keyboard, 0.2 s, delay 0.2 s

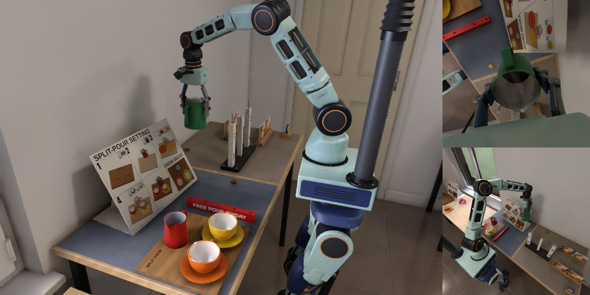R -101 424 1267, 2 100 4, -90 0 43, 87. Base. Camera 734, 0 42 91, 100 -1 0

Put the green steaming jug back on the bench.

> d11 f22 w40 q3 x17
